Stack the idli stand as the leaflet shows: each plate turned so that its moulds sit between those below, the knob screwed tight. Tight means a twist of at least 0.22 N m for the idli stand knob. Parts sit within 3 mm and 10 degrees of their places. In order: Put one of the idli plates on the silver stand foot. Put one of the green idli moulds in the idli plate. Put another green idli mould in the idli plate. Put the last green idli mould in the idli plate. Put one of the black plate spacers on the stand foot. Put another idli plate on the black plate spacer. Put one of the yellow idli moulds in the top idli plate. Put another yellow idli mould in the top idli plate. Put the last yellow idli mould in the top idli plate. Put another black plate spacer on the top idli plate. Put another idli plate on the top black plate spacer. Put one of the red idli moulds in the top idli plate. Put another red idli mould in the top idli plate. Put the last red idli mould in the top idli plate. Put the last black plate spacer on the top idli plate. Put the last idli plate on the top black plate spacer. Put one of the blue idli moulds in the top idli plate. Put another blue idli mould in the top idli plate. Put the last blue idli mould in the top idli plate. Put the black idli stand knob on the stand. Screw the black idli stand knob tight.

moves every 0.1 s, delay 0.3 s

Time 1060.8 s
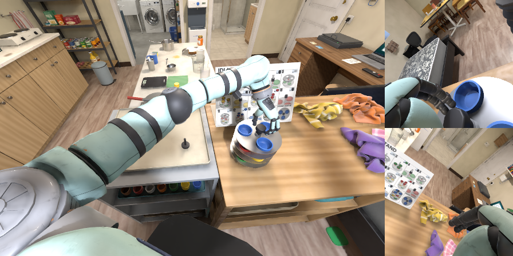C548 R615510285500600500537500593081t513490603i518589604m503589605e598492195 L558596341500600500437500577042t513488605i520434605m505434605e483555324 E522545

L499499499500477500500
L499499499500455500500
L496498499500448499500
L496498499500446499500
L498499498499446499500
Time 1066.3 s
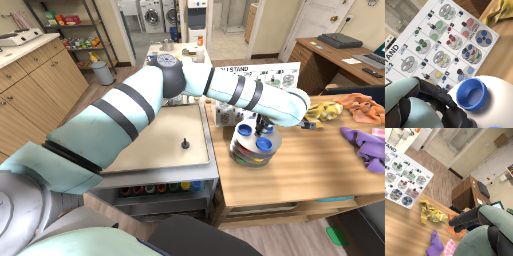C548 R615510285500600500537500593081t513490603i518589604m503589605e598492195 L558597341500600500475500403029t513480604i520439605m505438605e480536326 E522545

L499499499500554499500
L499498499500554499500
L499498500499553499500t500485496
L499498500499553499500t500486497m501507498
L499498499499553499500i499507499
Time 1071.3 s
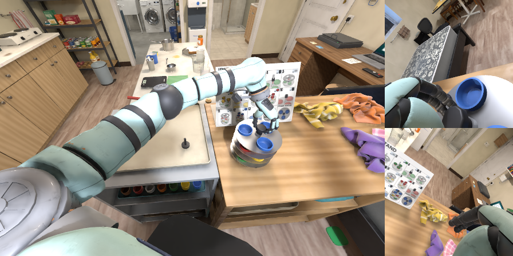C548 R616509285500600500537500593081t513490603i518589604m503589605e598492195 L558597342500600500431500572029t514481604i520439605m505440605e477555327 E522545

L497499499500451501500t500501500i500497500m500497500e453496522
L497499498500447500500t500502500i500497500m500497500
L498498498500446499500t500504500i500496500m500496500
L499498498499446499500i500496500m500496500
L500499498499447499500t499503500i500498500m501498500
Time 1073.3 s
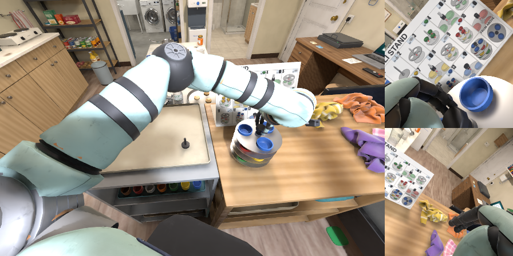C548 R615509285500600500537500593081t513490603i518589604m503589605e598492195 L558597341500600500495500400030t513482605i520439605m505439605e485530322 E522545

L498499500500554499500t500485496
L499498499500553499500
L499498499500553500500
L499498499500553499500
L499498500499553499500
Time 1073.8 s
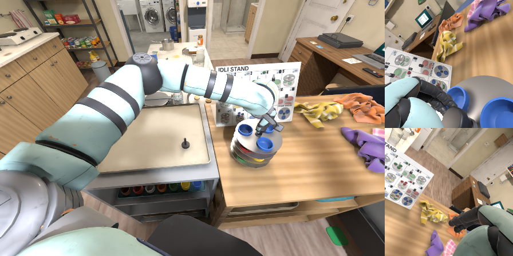C548 R615509285500600500537500593081t513490603i518589604m503589605e599492194 L558597341500600500417500444028t514481604i520440605m505440605e467538332 E522545

L499498500499554499500
L499498499499554499500
L499498500499554499500
L499498499500541499500t499492498i500504499m500504499
L499498498500518500500t499500500i500501500m500501500
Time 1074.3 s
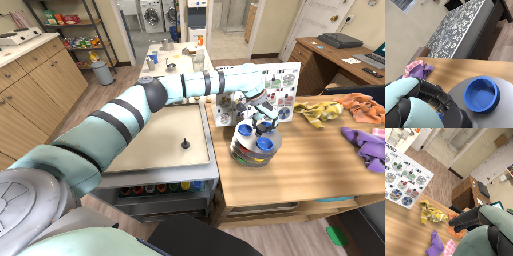C548 R616509285500600500537500593081t513490603i518589604m503589605e599492195 L558597341500600501409499541028t514481604i520440605m505440605e466552332 E522545

Lt499501500i500499500m500499500
Lt499501500i500498500m500498500
L498498499500500500500t499501500i500497500m500497500
Lt500502500i500497500m500497500
Lt500504500i500497500m500496500
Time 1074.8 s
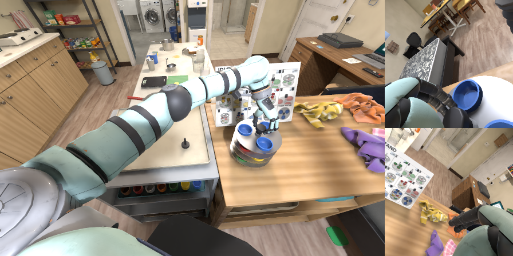C548 R615509285500600500537500593081t513490603i518589604m503589605e598492195 L558597341500600500437500578031t515483604i520439605m505439605e483553324 E522545

hold
Lt499503500
L498499499500495500500i500499500
L498499500500475500500
L498499499500456500500e452498523
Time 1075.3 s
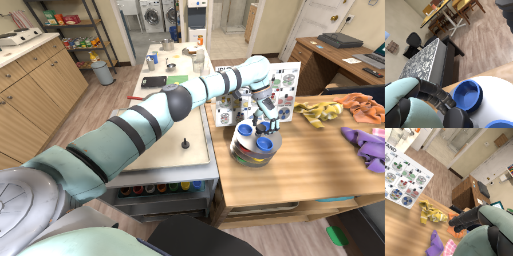C548 R615509285500600500537500593081t513490603i518589604m503589605e598492195 L558597341500600500437500578039t514486604i520435605m505434605e483553324 E522545

L497498499500449500500
L497498498500447499500
L498498498500447499500
L499499498499448499500
L500499498500448499500
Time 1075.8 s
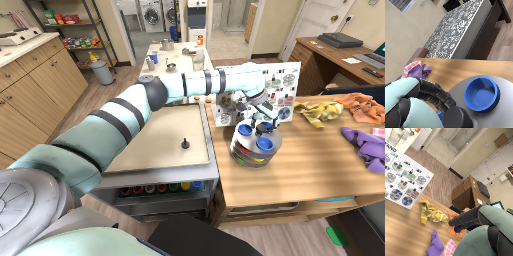C548 R615509285500600500537500593081t513490603i518589604m503589605e599492194 L558597342499600501403498522041t513488604i520434605m505434605e467551331 E522545

L499498499500447499500
L499498499500447500500
L499498499501448500500
L498498500501447501500
L499498499501452501500t499496500i500503500m500503500
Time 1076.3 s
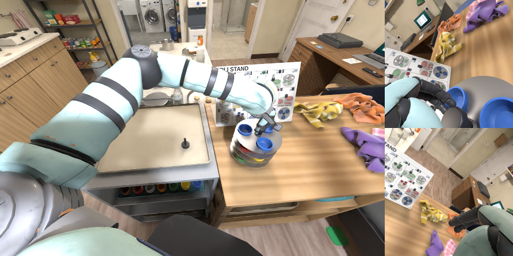C548 R616509285500600500537500593081t513490603i518589604m503589605e598492195 L558597341500600499429499430041t513488604i520434605m505434605e467534331 E522545

L499498498501472501500t499495500i500505500m500505500
hold
Lt500495500i500505500m500505500
Lt500499500i499500500m500501500
Lt501493499i499503500m500503499
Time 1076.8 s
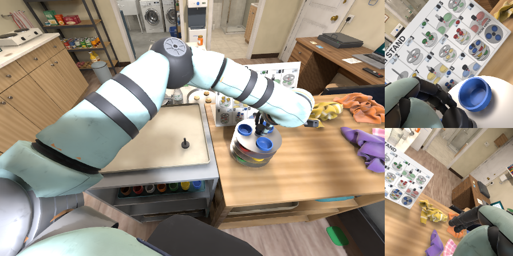C548 R615509285500600500537500593081t513490603i518589604m503589605e598492195 L557597341501600500496500400034t513484604i520437605m505437605e484528322 E522545

L499499498500506501500t501486497i499505499m500505498
L499499499500525500500t501484496i499507498m500506498
L499499499500544500500t500484496i499510498m500508498
L498499499500552500500e460514522
L498499499499553499500
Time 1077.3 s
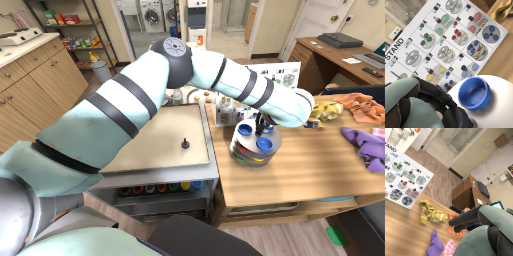C548 R615509285500600500537500593081t513490603i518589604m503589605e598492195 L558597341499600500487500401030t513481604i520439605m505439605e485528322 E522545

L498499499499553499500
L499499499499553499500
L499498499499552499500
L499498499499552499500
L499499499500553499500
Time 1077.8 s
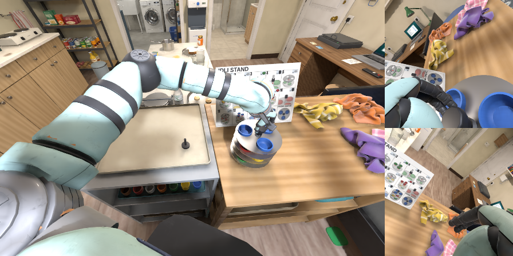C548 R616510285500600500537500593081t513490603i518589604m503589605e599492194 L558597341499600500410499456029t512481604i520439605m505439605e466536332 E522545

L499499499500553499500
L499498499500553500500
L500498499500548500500t500489498i499506499m500505499
L499499498500528500500t500497500i500502500m500502500
Lt499500500i500499500m500499500
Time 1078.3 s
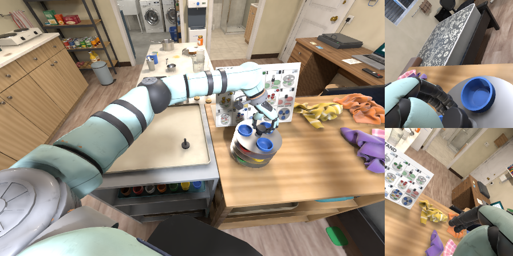C548 R616510285500600500537500593081t513490603i518589604m503589605e599492194 L558597341500600500414500552029t513481604i520440605m505440605e469552331 E522545

Lt499501500i500498500m500498500
Lt499501500i500497500m500497500
Lt499501500i500497500m500497500
Lt500504500i500496500m500495500
L499498499t500505500m500496500
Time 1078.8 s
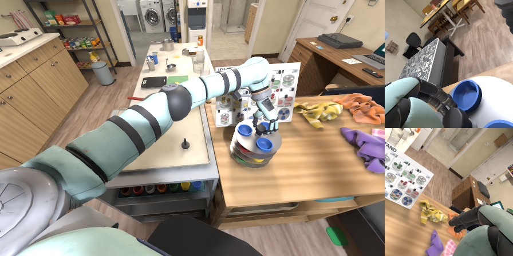C548 R615510285500600500537500593081t513490603i518589604m503589605e598492195 L558597341500600500437500578032t513484605i520438605m505438605e483553324 E522545

Lt500504500
L498498499500499500500t500502500i500499500
L498498500500484500500
L498499500500462500500t500499500
L497499499500450500500e451492522
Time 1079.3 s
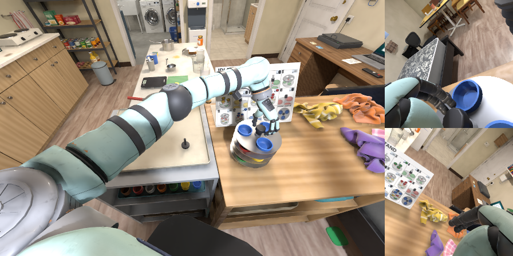C548 R616510285500600500537500593081t513490603i518589604m503589605e598492195 L558597341500600500437500578042t512488605i520434605m505433605e483553324 E522545

L497498498500448499500
L498498498500448499500
L499498498500447499500
L499498498500448499500
L499498498500448499500
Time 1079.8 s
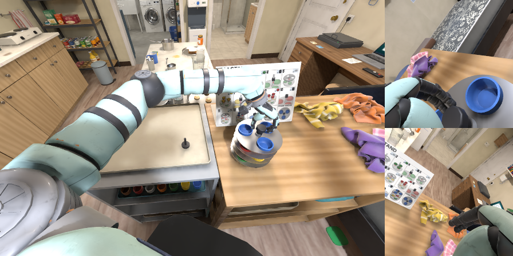C548 R615509285500600500537500593081t513490603i518589604m503589605e599492194 L558597341498600501401498511041t513488605i520434605m505433605e465548332 E522545

L499498499501447499500
L499498500501447500500
L499498500501447500500
Re501500501 L499498499501448501500t500499500i500501500m501501500e546487471
L499497499501463501500t500495500i500505500m501505500
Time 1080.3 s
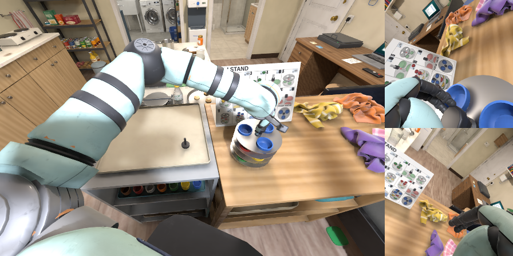C548 R616509285500600500537500593081t513490603i518589604m503589605e598492195 L558597341500600499437499422041t513487605i520434605m505433605e470530330 E522545

hold
Lt500495500i500505500m500505500
L498499500t500499500i500501500m500501500
L498499500t500495499i499502499m499502499
L499499499500501500500t501489497i499505499m499505498
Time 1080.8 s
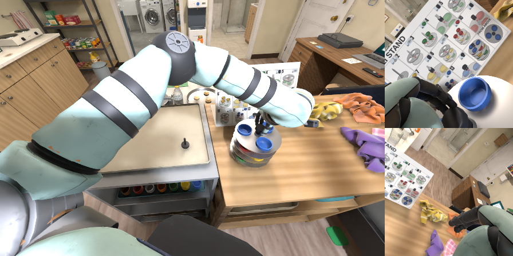C548 R615510285500600500537500593081t513490603i518589604m503589605e598492195 L557597341500600500495500400034t513484605i520438605m506437605e486525320 E522545

L499499499500517500500t501484496i499507499m499507498
L499498499500538500500i499507499m500506498
L498498500500549499500t501485496i499509498m500507498
L498499500499552499500
L498499499499553500500
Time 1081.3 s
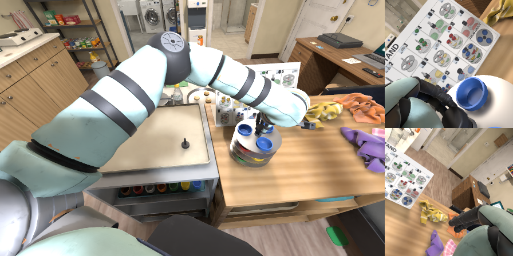C548 R615509285500600500537500593081t513490603i518589604m503589605e598492195 L558597341500600500476500403029t513481604i520439605m505439605e484525322 E522545

L499498499500553499500
L499498499500552499500
L499498499499551499500
L499498499499551499500
L499498499499552499500
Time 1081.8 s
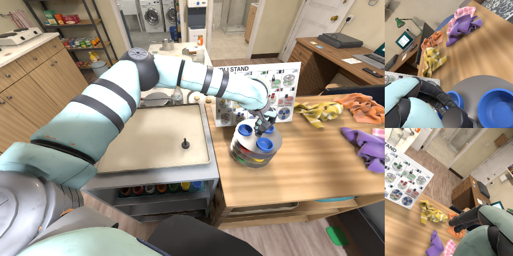C548 R616509285500600500537500593081t513490603i518589604m503589605e599492194 L558597341499600500406499467028t513481604i520440605m505440605e465536332 E522545

L499498499499553499500t499485496
L500497499500552499500t498486497
L500498498500538499500t499493499i500504500m500503500
L499498497500516500500t499500500i499500500m500499500
L498498498t500501500i500499500
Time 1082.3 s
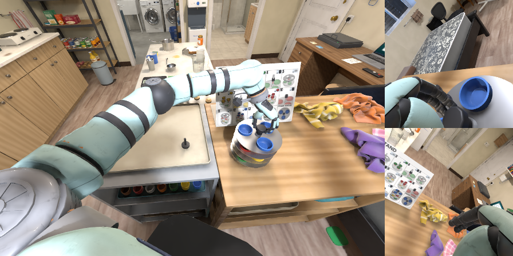C548 R616509285500600500537500593081t513490603i518589604m503589605e599492194 L558597342500600500420500561028t514481604i520439605m505440605e471552330 E522545

Lt500501500i500498500m500498500
Lt500501500i500497500m500497500
Lt500503500i500496500m500496500
Lt499503500i500497500
hold
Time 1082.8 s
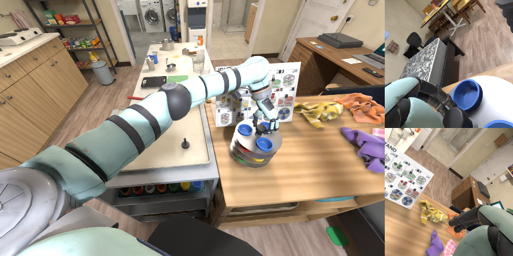C548 R615509285500600500537500593081t513490603i518589604m503589605e599492195 L558597341500600500437500578032t514483604i520438605m505439605e483553325 E522545

Lt499502500
L498498499500495500500t499502500m501499500
L498498500500475500500i500499500
L498499500500456500500
L497499499500448500500e456495518
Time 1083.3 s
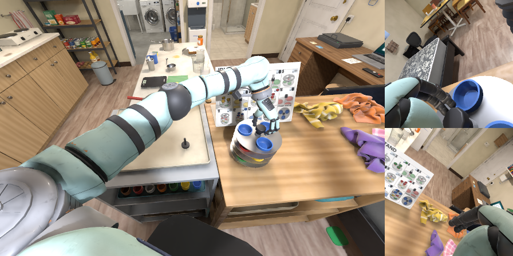C548 R615509285500600500537500593081t513490603i518589604m503589605e598492195 L558597341500600500436500577039t514486604i520435605m505435605e483553325 E522545

L497498498500447499500
L499498498500447499500
L499498498499447499500
L499498498500447499500
L500498499500447500500
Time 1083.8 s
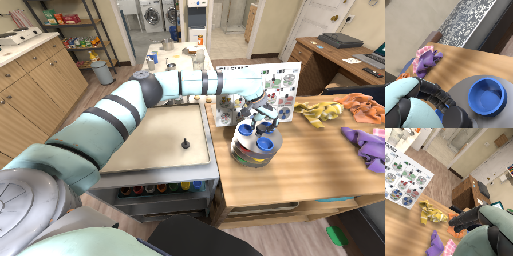C548 R615509285500600500537500593081t513490603i518589604m503589605e599492194 L558597341499600501400499502041t513488604i520434605m506434605e464549333 E522545

L500498500500447500500
L499498500501447500500
L498497500502446501500
L498497499501451501500t500496500i500503500m500503500
L499497499501472501500t500495500i500505500m500504500
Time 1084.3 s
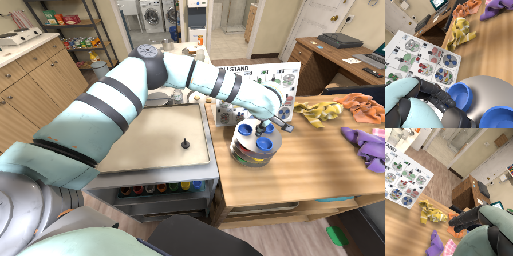C548 R616509285500600500537500593081t513490603i518589604m503589605e599492195 L558597341500600498445499416041t513488604i520434605m506434605e471533330 E522545

Lm500504500
Lt500495500i500505500m500504500
L497498499i500505500m500504500
Lt499501500i500503500m500504500
L499498499500501500500t500495499m500502499
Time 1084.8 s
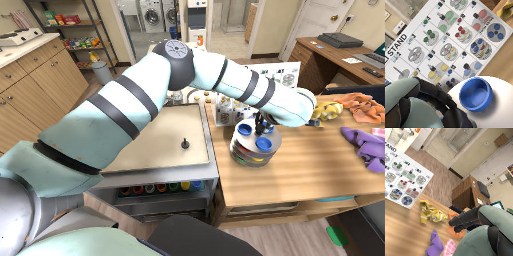C548 R615509285500600500537500593081t513490603i518589604m503589605e598492195 L558597342500600500498500400033t513484604i520438605m506438605e485529322 E522545

Lt500484496i499508498m500506498
Lt502474492i499512496m499510496
Lt502473491i498513496m499512496
Li498514496m499513496
L498499499500503500500
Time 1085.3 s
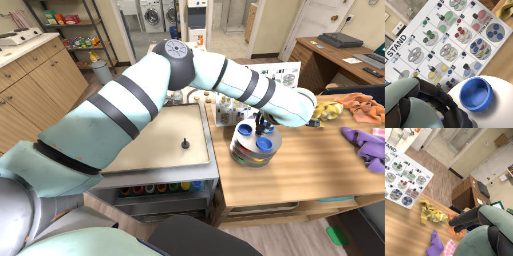C548 R615509285500600500537500593081t513490603i518589604m503589605e598492195 L558596341500600499497499400029t513482604i520440605m506440605e485528321 E522545

L498501499500516500500
L498503500500528500500
L498505500500533500500
L498505500499534500500
L498504499499534500500
L499504499499534499500t498475492i499515496m501512496
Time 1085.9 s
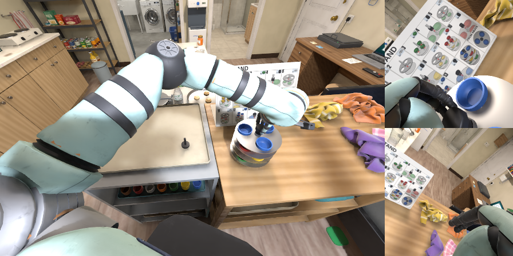C548 R615509285500600500537500593081t513490603i518589604m503589605e598492195 L558597341500600500475500403027t514480604i520440605m504440605e480530325 E522545

L499504499499534499500
L499503499500532500500
L499503499500526500500
L499503499499519499500
L499503498500516500500
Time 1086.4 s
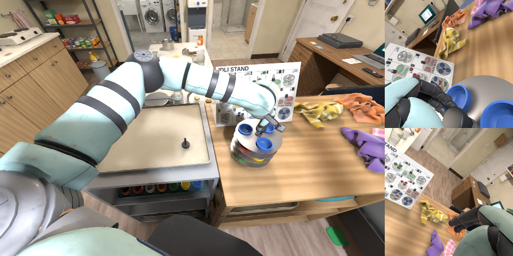C548 R616509285500600500537500593081t513490603i518589604m503589605e599492195 L558597341500600500422500437027t516480604i520440605m505441605e467537332 E522545

L499504498500516500500t496475491
L499503498499516500500
L499503498500515500500
L499503498500509500500
hold
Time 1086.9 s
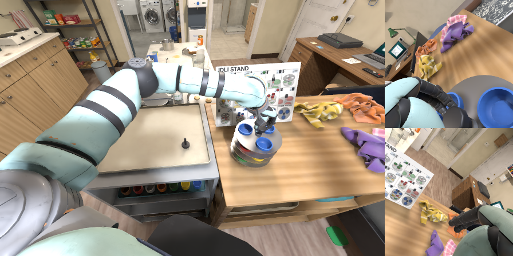C548 R616509285500600500537500593081t513490603i518589604m503589605e599492195 L558597342500600500405500470027t516481604i520440605m505441604e463542333 E522545

Lt494475491
hold
L499503498500503500500
L499503498500508500500
L499503498500513500500
L499503498500515500500
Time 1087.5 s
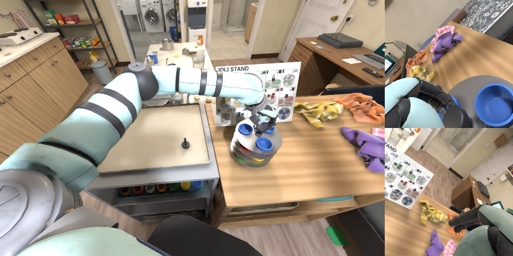C548 R616509285500600500537500593081t513490603i518589604m503589605e599492195 L558597342500600500402500482027t516480604i520440605m505441604e462544333 E522545

L499503498499515500500
L499503498499515500500t493475491
L499503498500514500500
hold
L499503498500504500500t492475491
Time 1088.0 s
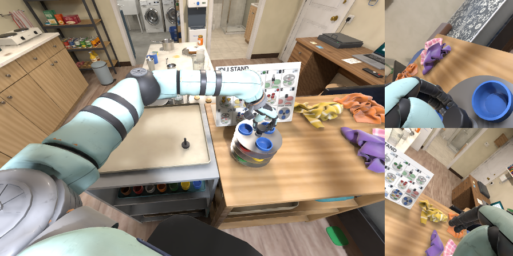C548 R616509285500600500537500593081t513490603i518589604m503589605e599492195 L558597342500600500400500502027t516480604i520440605m504441604e463548333 E522545

hold
hold
Lt491475491
hold
L499502498500503500500
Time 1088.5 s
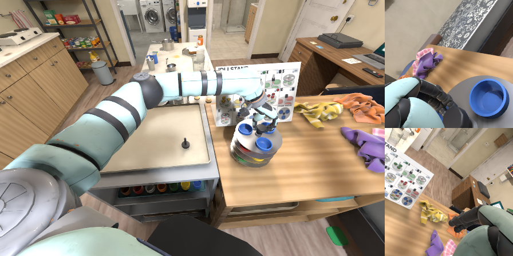C548 R616509285500600500537500593081t513490603i518589604m503589605e599492195 L558597342500600500401500514027t516480604i520440605m504441604e464550333 E522545

L499503498500509500500
L499503498500514500500t490475491
L499502499500516500500
L499503499500517500500
L499503499500517500500t489475491
L499502498500516500500
L499503498500510500500
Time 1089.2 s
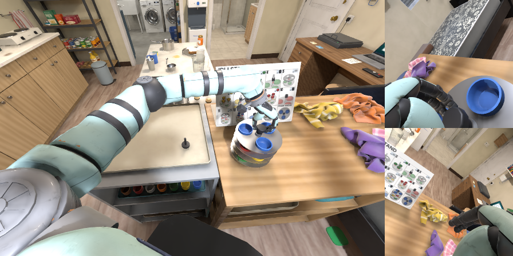C548 R616509285500600500537500593081t513490603i518589604m503589605e599492195 L558597342500600500404500529027t516480604i520441605m504442604e466553332 E522545

hold
hold
L499502499500498500500
L499502499500493500500
L499502499500492500500
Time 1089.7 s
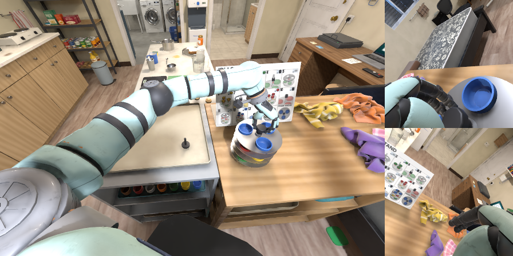C548 R616509285500600500537500593081t513490603i518589604m503589605e599492195 L558597341500600500411500546026t517480604i520441605m504442604e470554331 E522545

L499501499500493500500t495481495i499510498m501508498
L499500499500495500500t498493498i499503499m501503499
L499499500500497500500t502500500i500499500m499500500
Lt502501500i500498500m500499500
Lt501501500i500498500m500498500
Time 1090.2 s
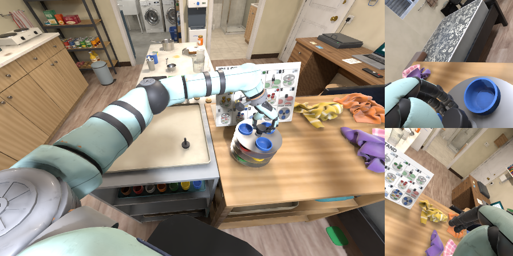C548 R616509285500600500537500593081t513490603i518589604m503589605e599492195 L558597341500600500406500535027t514481604i521441605m504441605e467553332 E522545

Lt500502500i500498500m500498500
Lt499506500i499494500m500494500
Lt497512500i499490500m501489500
Lt497509500m501491500
Lt497505500
L499499499m501498500
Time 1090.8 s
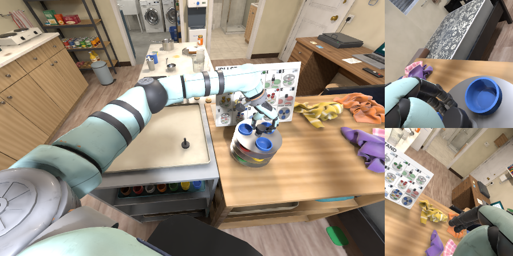C548 R616509285500600500537500593081t513490603i518589604m503589605e599492195 L558597341500600500405500532034t516485604i521437605m504438605e466553332 E522545

hold
hold
hold
L499486499
L497474498t500502500i500498500m500497500
L488470491t500508500i500492500m500492500
